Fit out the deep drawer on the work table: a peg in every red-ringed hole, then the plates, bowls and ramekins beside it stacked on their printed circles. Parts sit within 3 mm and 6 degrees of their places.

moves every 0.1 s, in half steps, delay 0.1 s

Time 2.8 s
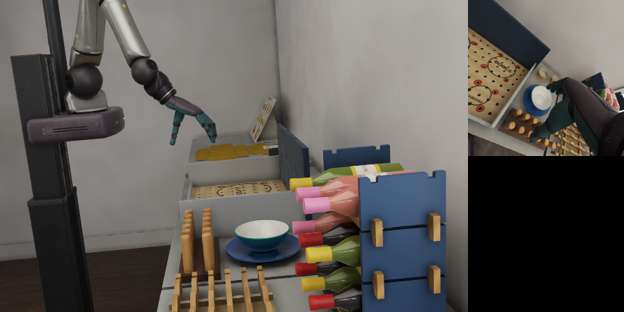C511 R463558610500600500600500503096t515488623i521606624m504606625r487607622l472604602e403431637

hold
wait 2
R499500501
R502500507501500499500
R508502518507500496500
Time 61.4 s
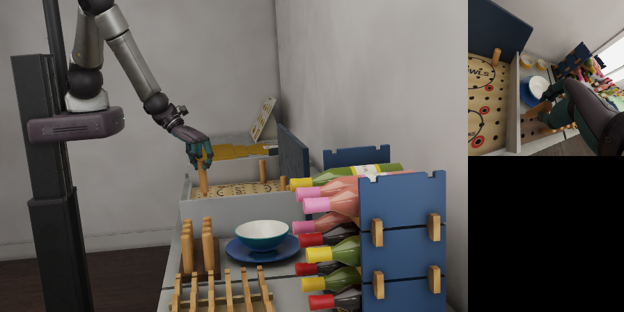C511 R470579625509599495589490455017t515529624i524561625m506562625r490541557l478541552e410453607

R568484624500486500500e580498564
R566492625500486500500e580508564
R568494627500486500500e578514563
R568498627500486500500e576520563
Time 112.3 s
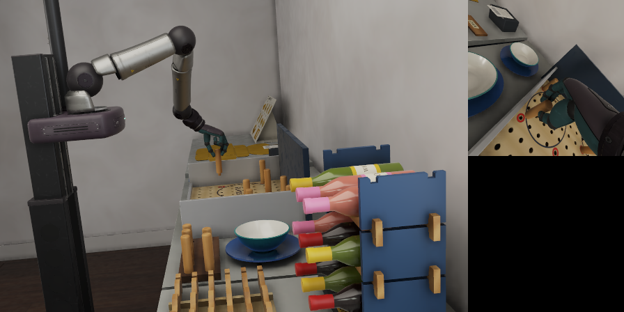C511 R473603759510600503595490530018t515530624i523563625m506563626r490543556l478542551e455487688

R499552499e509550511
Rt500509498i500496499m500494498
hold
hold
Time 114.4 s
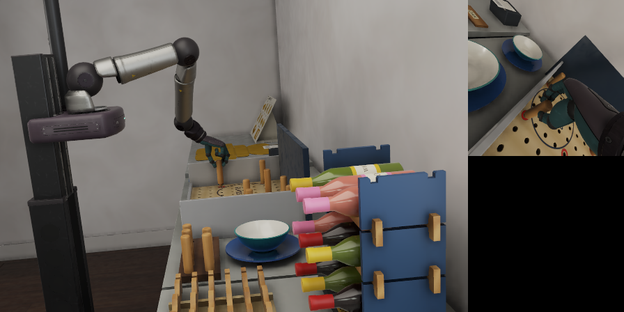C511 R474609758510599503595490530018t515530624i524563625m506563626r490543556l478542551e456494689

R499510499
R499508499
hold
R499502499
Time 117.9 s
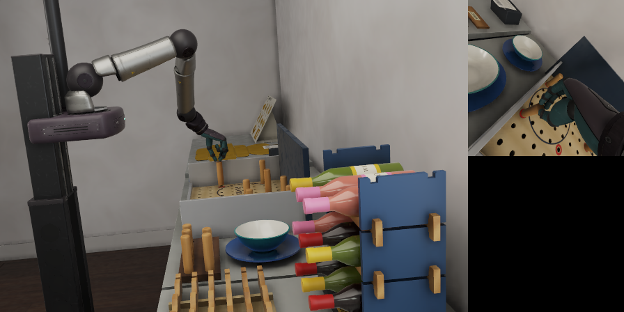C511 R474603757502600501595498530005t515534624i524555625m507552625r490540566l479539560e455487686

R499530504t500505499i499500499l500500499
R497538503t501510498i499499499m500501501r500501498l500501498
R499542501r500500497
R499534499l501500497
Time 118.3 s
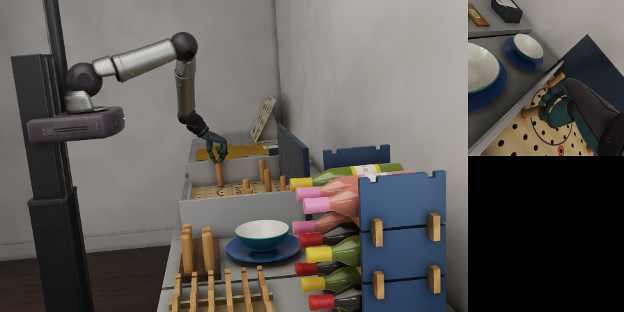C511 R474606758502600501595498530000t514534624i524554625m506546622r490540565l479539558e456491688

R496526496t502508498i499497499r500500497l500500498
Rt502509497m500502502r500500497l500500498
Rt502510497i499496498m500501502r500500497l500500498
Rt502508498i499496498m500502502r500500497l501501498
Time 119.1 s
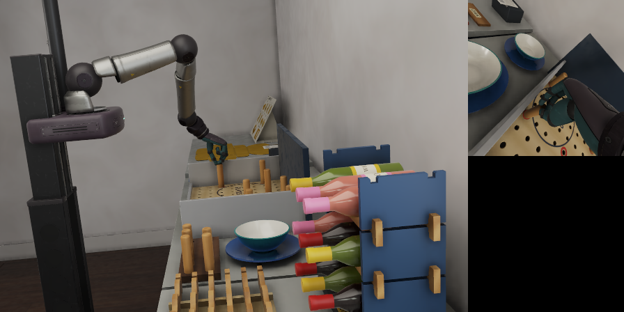C511 R474607759502600501595498531000t515535624i524555626m505544620r491541559l478540554e456491688

R498470487t500500499i500501499m500502500r500499500
R496460469500504500500t500497499i500503499m500504500r500499500e499464472
R493460446501508499500t499495500i500505500m500505500e502462460
R489472415500512497500t500487501i500515501m501521504r500500502l500500502e504466446
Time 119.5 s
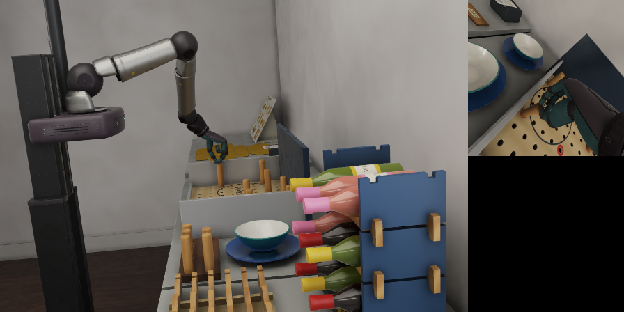C511 R474603755502600501596498529005t515533623i524558625m505548620r491540560l478540555e456486685

R485484393500514497500t500490501r500499503e505470436
R486490377500516497500m501517504r500500502e505474428
R484492368501518499500m500508502r500500502l500500502e503476421
R484494365500518500500t500499500m500505501r500500502e502478416
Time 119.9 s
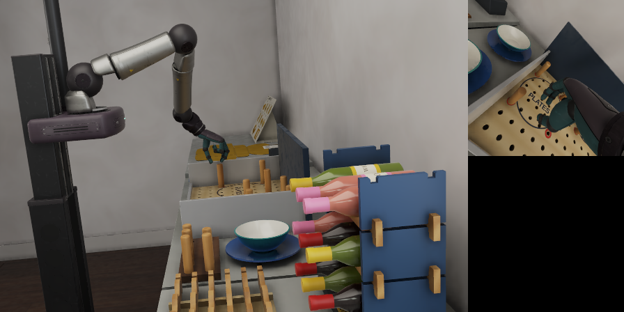C511 R472601737503600501598496521032t515523624i524571626m506569625r491540562l478540557e456482674

R483496360500518500500e497480415
R483498360499518499500r499500503l501499502e496484414
R483498358500520497500e491486413
R483498358500520497500e487486408
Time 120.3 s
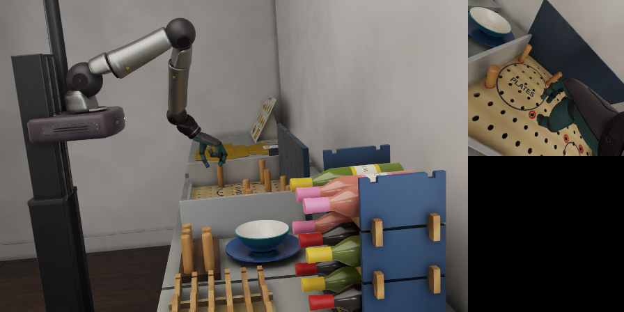C511 R470600712504600500600495509034t515523624i524571626m506571625r490540566l479539559e456479659

R481500356500520497500e484488406
R481500356499520499500e478488403
R483500355499520499500
R483498355499520499500
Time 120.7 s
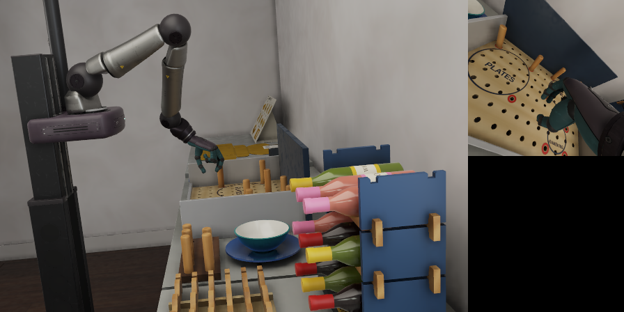C511 R468600689506600500600494498034t515523624i524571626m506571625r490540566l479539560e453477644

R483498355501520499500
R483498355501520499500e453484401
R483500355500520497500e447486398
R481500356499520499500e442486404
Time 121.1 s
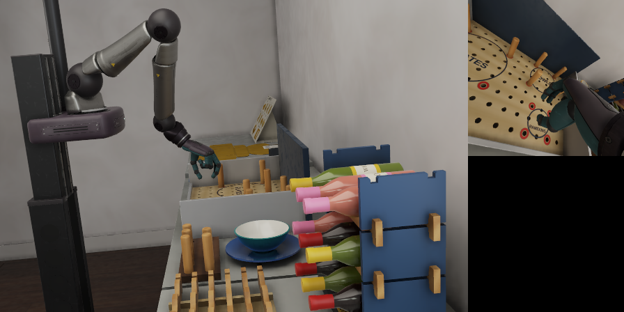C511 R466600668507600499599493488034t515523624i524571626m506571625r490540566l479539560e446474628

R481500356499520499500
R481498356499520499500
R483498355500520497500
R483498355500520497500e423480428
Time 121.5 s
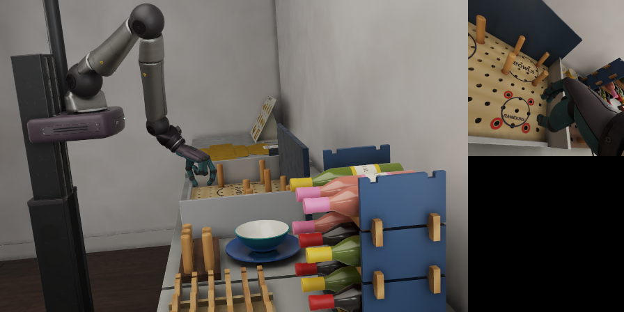C511 R463600642507600498597492476034t515523624i524571626m506571625r490540566l479539560e435471614

R483500355499520499500e420482430
R481500356499520499500
R483500358499520499500
R483500358499520499500
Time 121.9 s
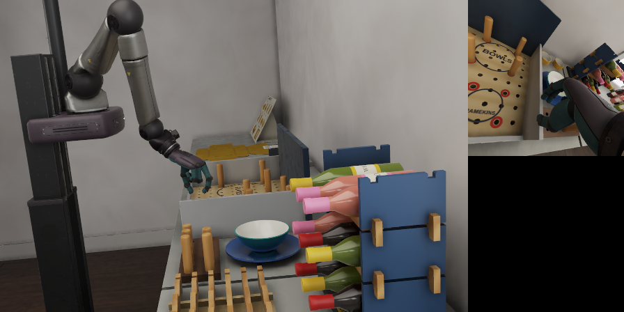C511 R461600621508600497594492466034t515523624i524571626m506571625r490540566l479539560e422468603

R483500358499520499500
R483502355499520499500
R481506356499520499500e431506457
R481510359497520497500
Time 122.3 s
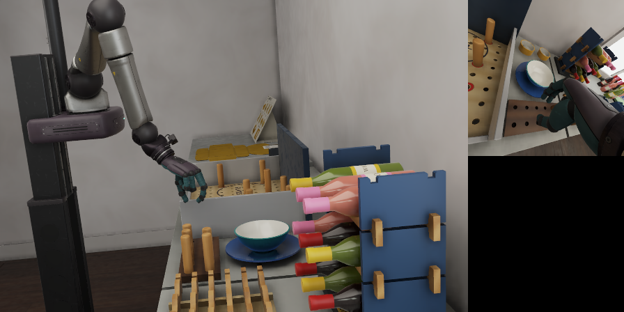C511 R459601598508600496589491456034t515523624i524571626m506571625r490540566l479539560e411467596

R483514366498518496500
R487520391499514499500
R490524420499510499500
R493520455
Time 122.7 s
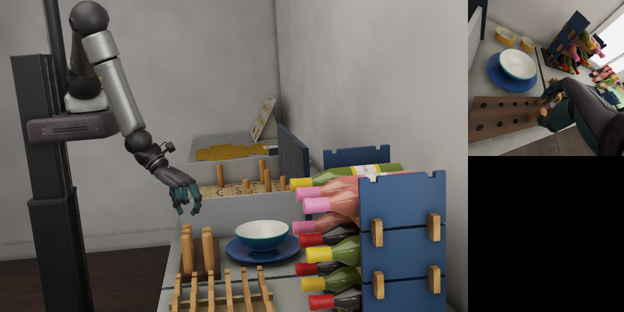C511 R457604579509599495585490449034t515523624i524571626m506571625r490540566l479539560e404471590

R496512477499504499500
hold
hold
R499498501
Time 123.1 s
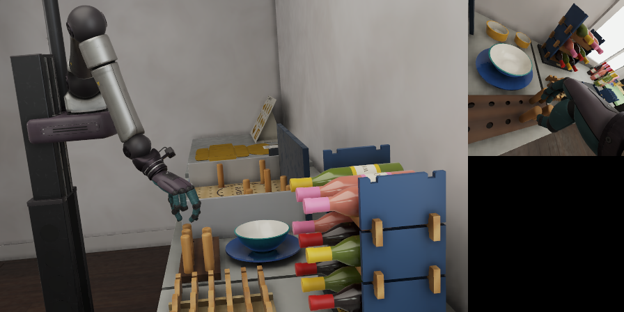C511 R457606576509599494584489447034t515523624i524571626m506571625r490540566l479539560e403473589

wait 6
R497500506
hold
hold
hold
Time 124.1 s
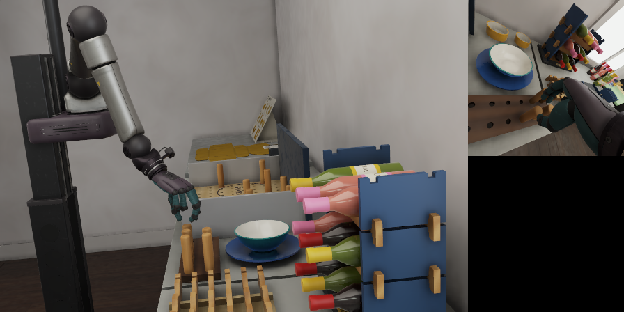C511 R457606576509599494584489447034t515523624i524571626m506571625r490540566l479539560e403473589

R500498503
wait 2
R499518501501502501500
R496536502
R496550502
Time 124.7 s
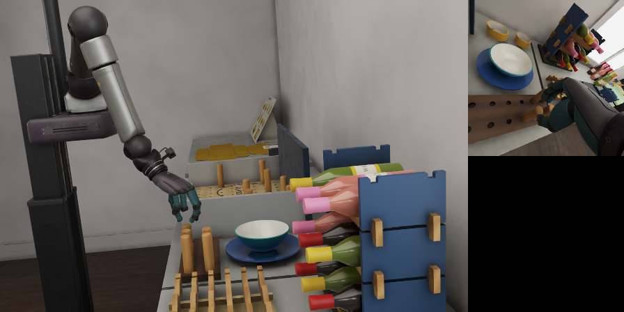C511 R457609577509599495584490447034t515523624i524571626m506571625r490540566l479539560e404475588

R499548501
R499534501
hold
hold
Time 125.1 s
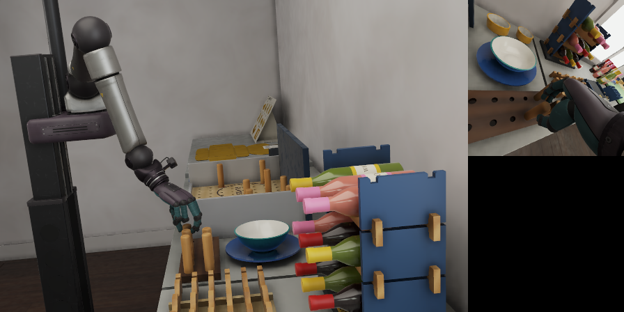C511 R457614577509599495584490447034t515523624i524571626m506571625r490540566l479539560e406481586

hold
hold
R499500501t500504500i500493499m500495500
R499502501
Rm500495500
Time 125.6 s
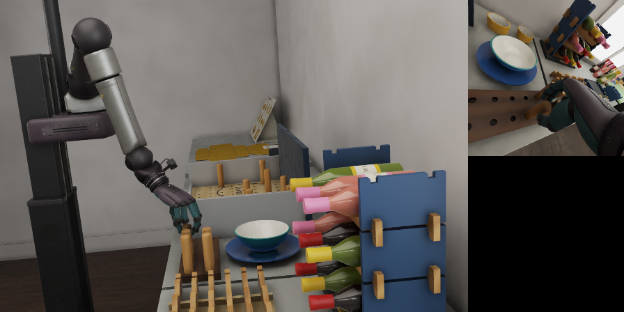C511 R457615577509599495584490447027t515525624i524566625m506568625r490540566l479539560e406481586

R499502501t500503500i499496500m500495500
R499502501t500503500i500496500m500495500
Rm500495500
Rt500499500i500501500m500499500
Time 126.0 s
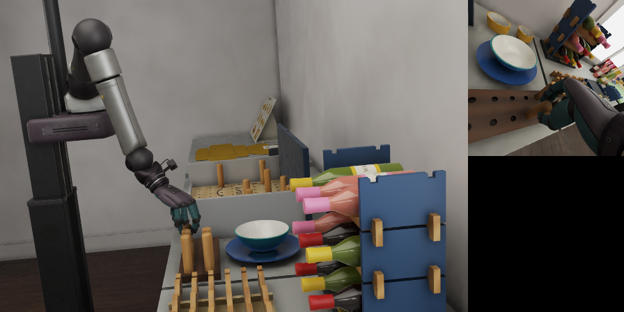C511 R457615576509599495584490447020t515527624i524562625m506562626r490540566l479539560e406482586

R499498501t501505499i499499500m500498499r500501499l500500499
R499494501t501511498i499496499m500496498r500500497l500500497
R499486501t501512497i499495499m500495498l501500497
R497474503t500508498m500496498r500500497
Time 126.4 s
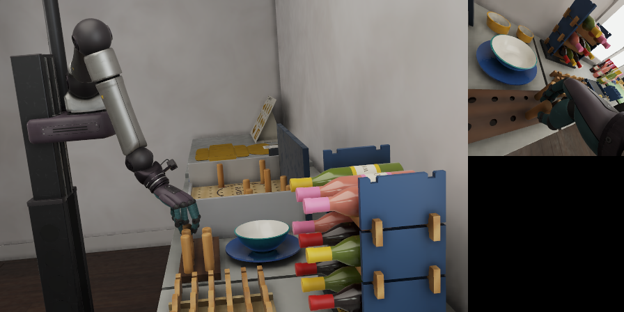C511 R457614576509599495584490447018t515529624i524563625m506562625r490540563l479539557e406481586

R497458503t500509498i499494499m500494498r500500497l501501498
R497434503l501500498
R499410507500498500500t501510497r500500497l500500498
R502388524500494500500t501511497r500501497l500500498e470398546
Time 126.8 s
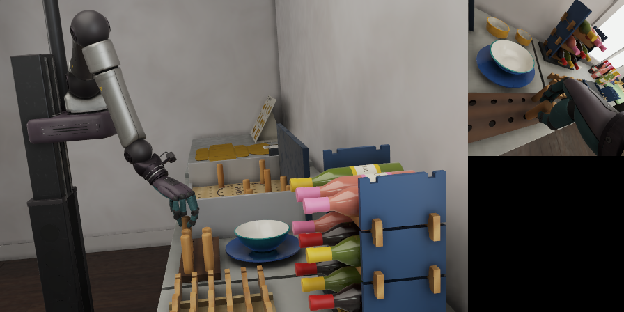C511 R457606577509599495584490447018t515528624i524561626m506562625r490540561l479540555e404472589

R504378545500490500500t501512497l500500498e468388558
R508382570500484500500i499495498r500501498l500501498
R510396594500478500500r500501498l500501498
R515418616500472500500t501513497i499494498m499494498
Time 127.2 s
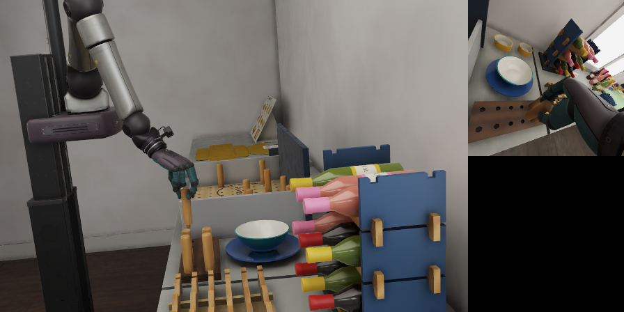C511 R458585588509599495589490455018t515529624i523562625m506562625r490541557l478541552e400455599

R517436628500470500500t501514496m499493497r500501499l500501499
R519454635500468500500r500501499l500501499
R519466641500466500500i499493498
R519478644500464500500r499501499
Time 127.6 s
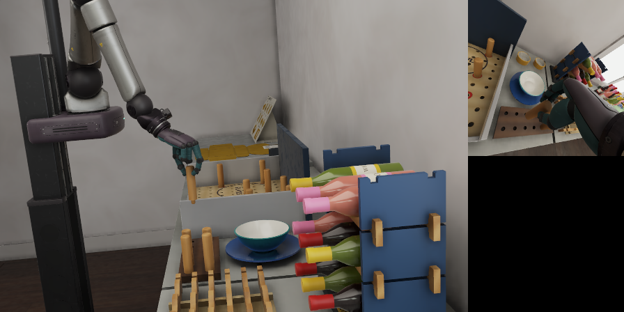C511 R461578610510599497595490472018t515529624i524562625m506562625r490542556l478542551e402446609

R517486645501464501500
R519492644501466501500e545494540
R519496644500466500500
R517500645500466500500
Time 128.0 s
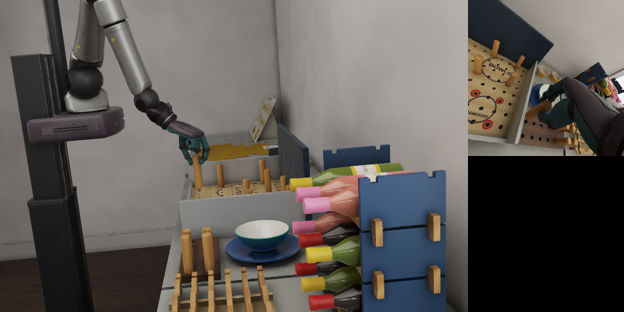C511 R464577630510600498599490488018t515529624i524562625m506562625r489542556l478542551e409444617

R519500647500464500500
R517500645500464500500
R519498644501466499500
R517500645501466499500
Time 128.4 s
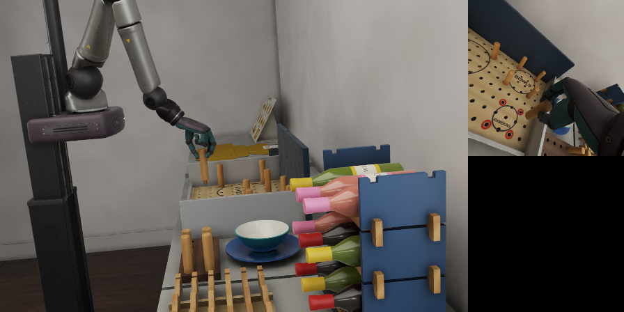C511 R468577654510600500599490508018t515529624i524562625m506562625r489542556l478542551e420445626

R517502645501466501500
R519504644500464500500
R519506644500464500500e555518568
R519512644500466500500
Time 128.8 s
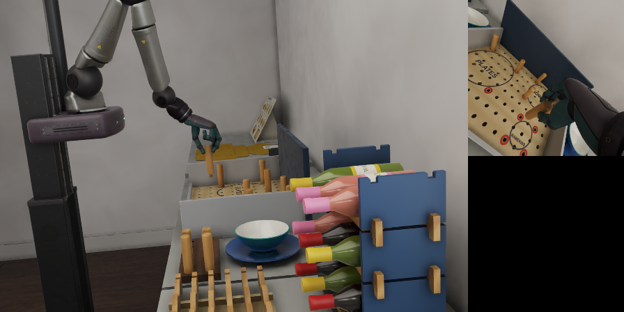C511 R471578680509600502595490529018t515529624i524562625m506562625r489542556l478542551e429446637

R517518642500466500500
R517532640501466501500
R517544634501468499500
R515568618501472499500
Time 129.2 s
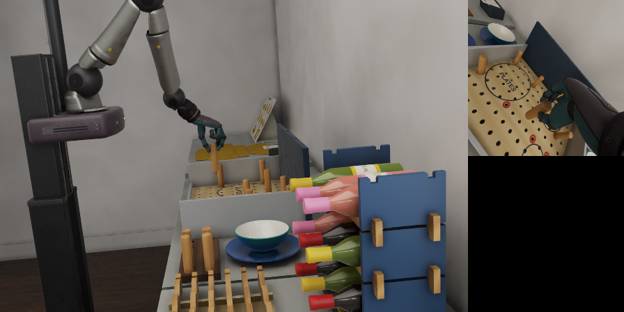C511 R474583703508600504588491546018t515529624i524562625m506562625r489542556l478542551e439452649

R510588597501476499500t500513497m500494498r500501500
R506604563500484500500e577614531
R502608532e567616513
R499598510e552604503
